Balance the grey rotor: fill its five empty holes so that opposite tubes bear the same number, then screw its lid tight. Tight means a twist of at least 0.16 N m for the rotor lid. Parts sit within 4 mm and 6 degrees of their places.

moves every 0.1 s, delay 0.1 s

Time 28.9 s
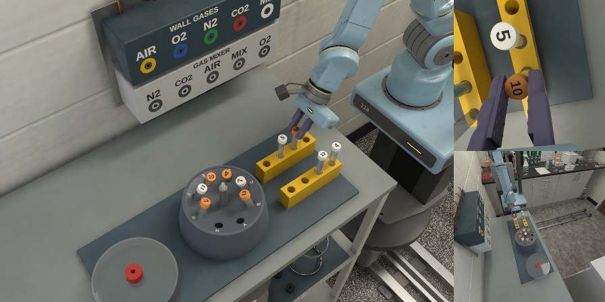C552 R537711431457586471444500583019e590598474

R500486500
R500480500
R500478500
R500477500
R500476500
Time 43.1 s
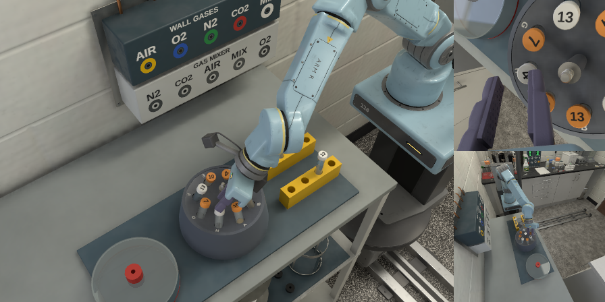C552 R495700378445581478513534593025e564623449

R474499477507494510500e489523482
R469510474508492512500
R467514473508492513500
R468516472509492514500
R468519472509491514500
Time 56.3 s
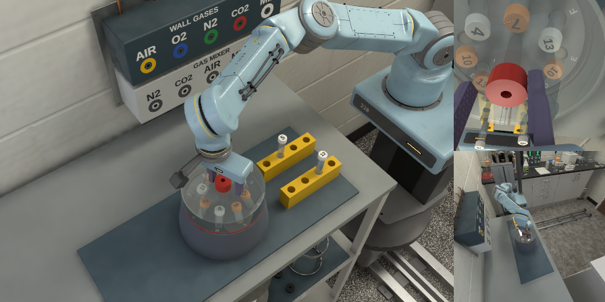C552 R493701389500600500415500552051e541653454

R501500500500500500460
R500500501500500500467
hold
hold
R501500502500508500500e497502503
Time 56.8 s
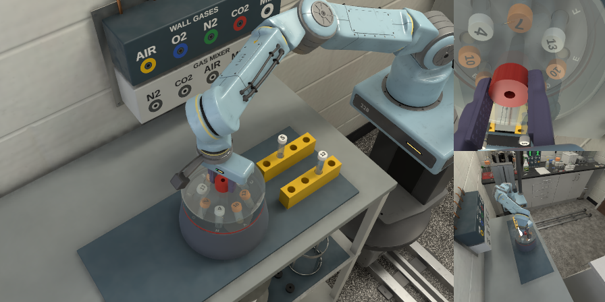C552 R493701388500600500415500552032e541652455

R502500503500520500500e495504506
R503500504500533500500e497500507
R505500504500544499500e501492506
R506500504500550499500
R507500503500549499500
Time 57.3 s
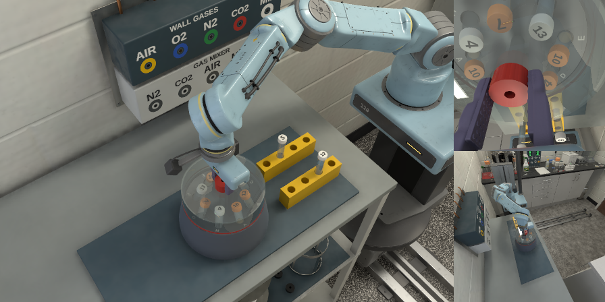C552 R494701390500600500447500585032e540652457

R507500501500549499500
R507500500500549499500e506488499
R507500498500548499500e503494501
R507500497500548499500e502497500
R506500496500548499500e502499499
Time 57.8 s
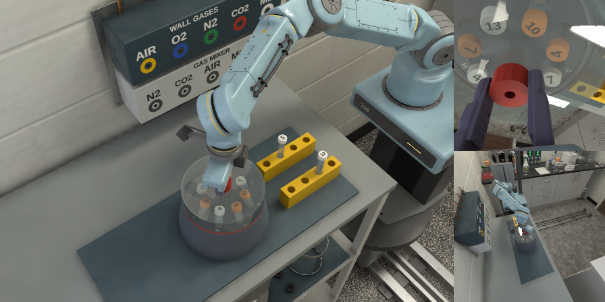C552 R498701390500600500536500593032e544644458

R505500495500548499500e501500497
R504500494500544499500e501501496
R503500495500538499500e500502496
R502500496500528499510e500502496
R501500497500514499508e500502497
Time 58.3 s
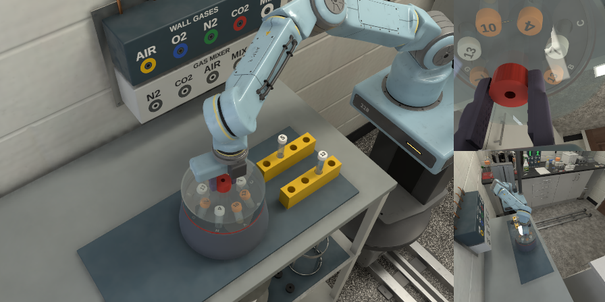C552 R500701388499600500594501535032e545644456

hold
hold
R501500501500499500511
R505500502
R507500502
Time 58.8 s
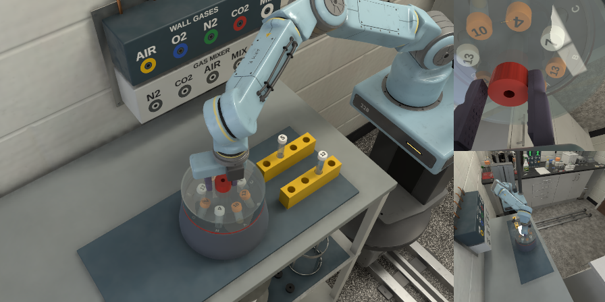C552 R501701387500600500597500524041e545644456

hold
hold
hold
R501500500
hold
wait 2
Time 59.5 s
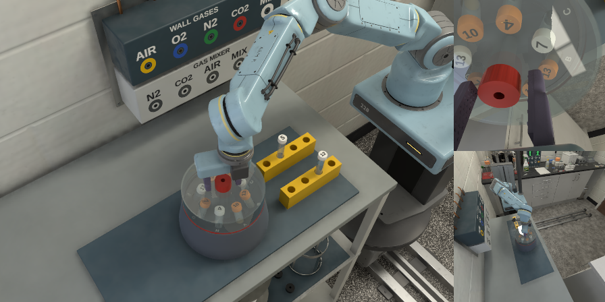C552 R503701388500600500597500524051e545642457

R499500501 B500501500
R498500503 B500503500
R496500505 B500505500
R495500506 B500508500
R494500508 B500510500
R494500509 B500512500
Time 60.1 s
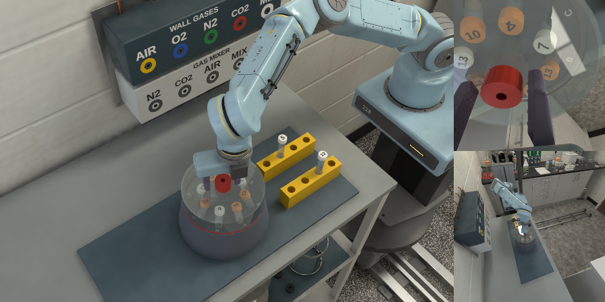C552 R502701388500600500597500524051e546642457

R492500511 B500513500
R491500512 B500515500
R491500512 B500515500
R492500512 B500515500
R491500512 B499515500
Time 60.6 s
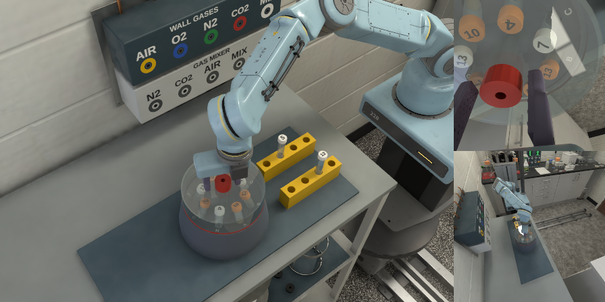C552 R503701388500600500597500524051e549642455

R491500512e496503509 B499515500
R493500511e496503508 B500514500
R492501510e497502507 B500512500
R494500508 B500510500
R495499507 B500509500
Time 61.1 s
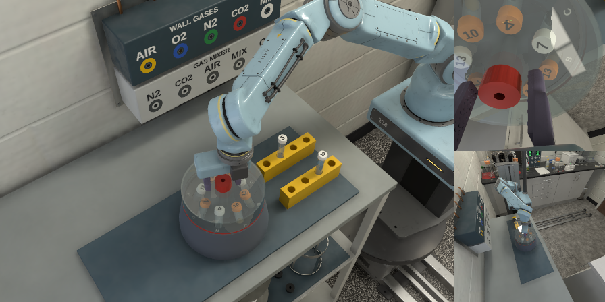C552 R503701388500600500597500524051e552643453

R496500505 B500507500
R498500504 B500504500
hold
hold
hold
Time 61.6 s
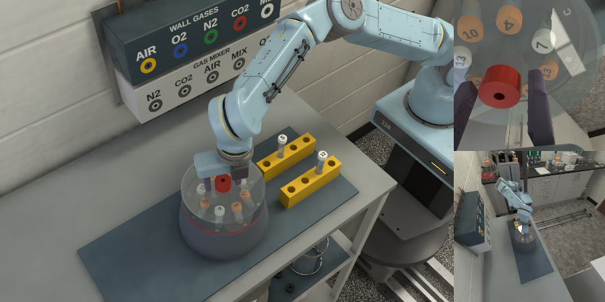C552 R503701388500600500597500524051e553643452

hold
R499500503500486500500
R497500506500470500500
R495501509500457500500
R493500509500449500500e489517513
R491500508500445500500e488522511
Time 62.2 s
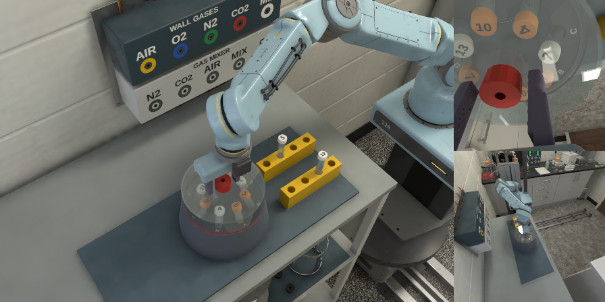C552 R502701390500600500581500559051e551645454

R489501506499445500500
R489501503499445500500
R488500501500444501500e493521497
R489500499500445501500e492523492
R489501497500446500500
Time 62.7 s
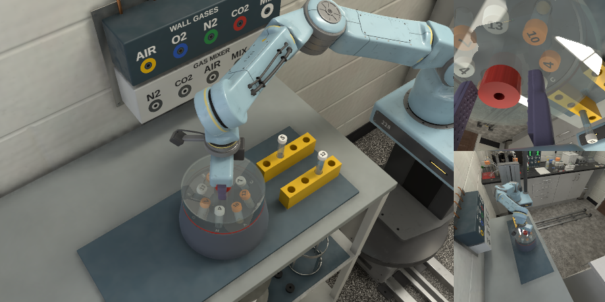C552 R496701393500600500492500600051e546657457

R490501495500448500500
R492501492500449500500
R494500491500450500500e500516480
R496500490500449500500e501515480
R497501490500450501500e502511483
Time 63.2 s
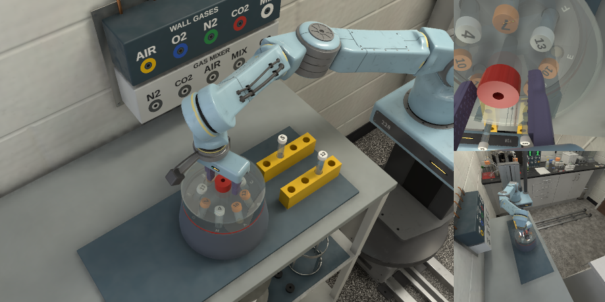C552 R491701389500600500413500548051e545666449

R499501489500449501500e503510483
R501500489500447500500e504509483
R503501489500446500500e503508486
R505500490500444501500e501508490
R508500490500442500500e501510493
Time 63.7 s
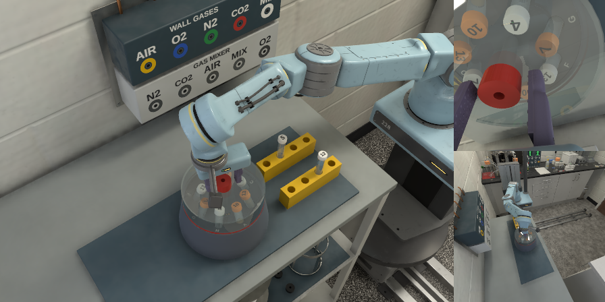C552 R491701384500600500410500456051e546672440

R510500492500443500500e500510499
R512500495500442500500e498511503
R512500498500442500500e497514504
R512500500499443500500e495515506
R512501503499442500500e495517510
